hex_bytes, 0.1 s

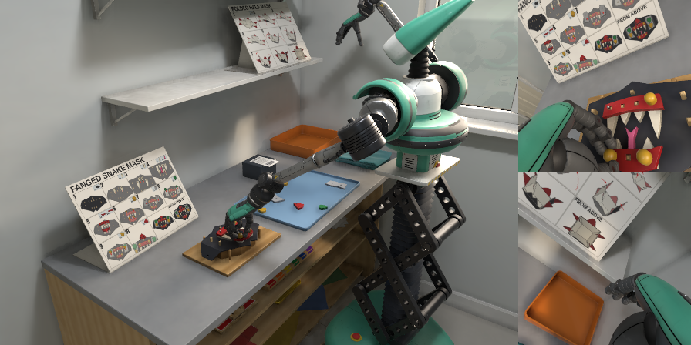R 405 258 2050, 0 100 0, -78 0 62, 96, tips 15 -12 123, 21 106 124, 4 106 125, -13 107 122, -28 104 102. L -78 746 1221, 0 100 2, 99 0 -13, 12, tips 15 -32 125, 24 -58 125, 7 -59 125, -10 -43 56, -22 -41 51. Base. Camera 827, -1 40 92, 100 2 0

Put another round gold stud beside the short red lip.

8008008008008008000008008008008008008008008008008008008008008008007FF8017C7800800800C967FF81F8008007C58018007D380080481482B800800800800800800
